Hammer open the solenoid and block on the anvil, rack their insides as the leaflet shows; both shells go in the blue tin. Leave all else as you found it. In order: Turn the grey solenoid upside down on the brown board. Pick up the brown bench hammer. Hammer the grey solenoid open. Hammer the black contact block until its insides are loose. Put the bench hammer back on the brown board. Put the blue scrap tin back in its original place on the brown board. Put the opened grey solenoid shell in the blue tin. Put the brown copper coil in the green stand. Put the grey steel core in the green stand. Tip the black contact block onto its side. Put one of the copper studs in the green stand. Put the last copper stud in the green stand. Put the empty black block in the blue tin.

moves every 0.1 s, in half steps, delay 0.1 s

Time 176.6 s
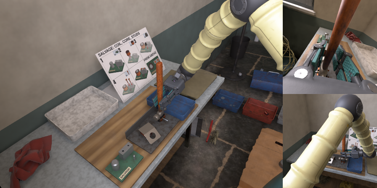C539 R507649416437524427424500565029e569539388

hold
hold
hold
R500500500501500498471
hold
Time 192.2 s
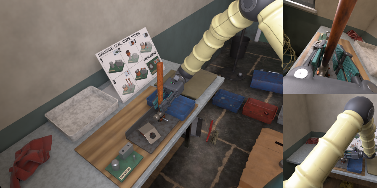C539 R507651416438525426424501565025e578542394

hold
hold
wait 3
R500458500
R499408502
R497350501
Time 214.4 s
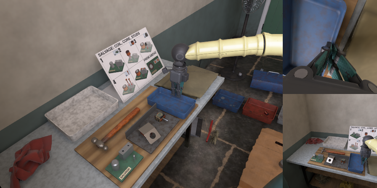C539 R532667454495600497560506580003e649593420

hold
R500504500500500500516
R500500500
hold
hold
hold
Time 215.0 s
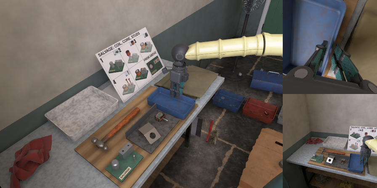C539 R532667455495600497560506580022e649593420

hold
hold
R499476497
R497450497
R491424485500502500500
R479416469500504500500e494466495
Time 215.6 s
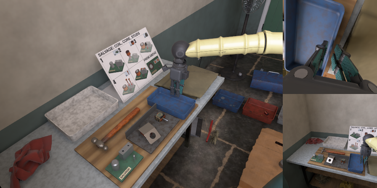C539 R532662454495600497560506580022e649590419

R459438440501506498500
R442468415502508496500
R433482400502508496500
R434484398501510498500
R434484398501510498500
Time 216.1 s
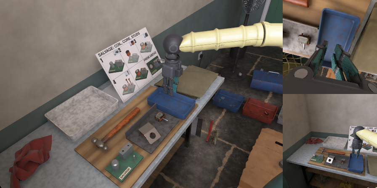C539 R520648436496600498565504576022e641581419

R433486400499510497500
R433486400499510497500
R436484399501510498500
R440484405501510498500e426480493
R445488414501508498500
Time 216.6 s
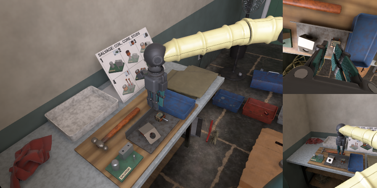C539 R502644408498600500573501569022e622573418

R455492434500506500500
R469492453500504500500
R485496476498502499500
hold
hold
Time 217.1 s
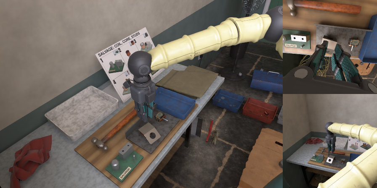C539 R492642392500600501576500565022e609569416

hold
R501514498500500500540
R500534500500500500540
R500550500500500500540
R501558498500500500535
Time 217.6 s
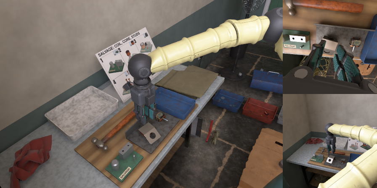C539 R492646392500600500576500565045e609571417

R502562496
R502558496
R499550497
R501542498
R500522500
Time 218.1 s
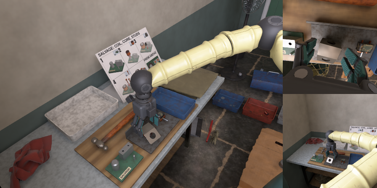C539 R492661392500600500576500565080e607578419

hold
hold
R498500499500500500460
R498500499500500500460
R500500500500500500460
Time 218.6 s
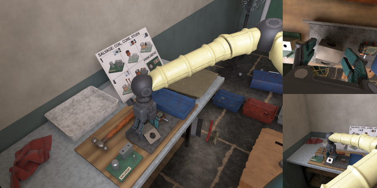C539 R492664392500600500576500565080e606579419

R501498498500500500460
R501500498500500500490
R500500500500500500490
R500500500500500500490
hold
hold
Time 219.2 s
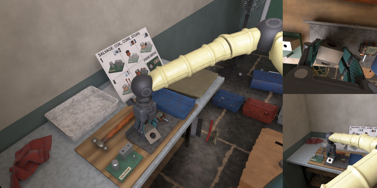C539 R492664392500600500576500565059e606579419

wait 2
R496492505
R491484509
R489472510
R490460508
R495440506
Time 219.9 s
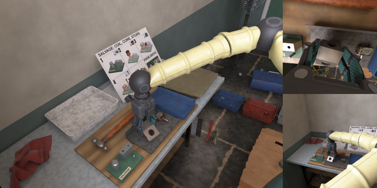C539 R490660394500600500576500565059e606578419

R499428502
R500434500
R498450499
R500474500
R500492500
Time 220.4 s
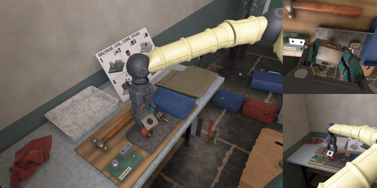C539 R490644394500600500576500565059e607570416

hold
hold
R507500519504498502500
R518500543505494504500
R528498570506492507500
R536500591507492508500
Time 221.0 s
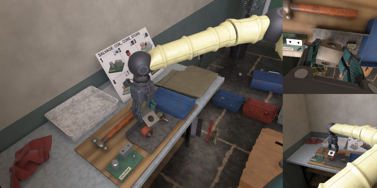C539 R491644399498600502575500566059e611570417

R539500603508490510500
R542498607510488511500
R544498607511488509500e567526506
R542500607511488509500
R541504608511488509500
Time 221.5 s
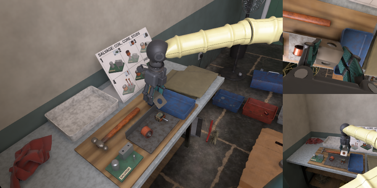C539 R502644427489599509567501574059e629576419

R540514601509490509500
R530548575507494508500
R517582545506496505500
R506586520
R500574504
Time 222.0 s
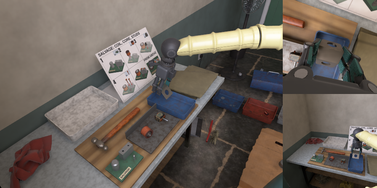C539 R512654450481597515561500579059e640585420

R499552497
R500536496e500524504
R501516498e501516503
hold
hold
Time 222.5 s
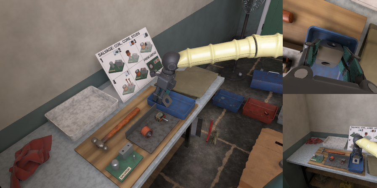C539 R512667450480597515561500579059e640592421

hold
R498502499500498500515
R498500499500498500513
R500500500500500500500
hold
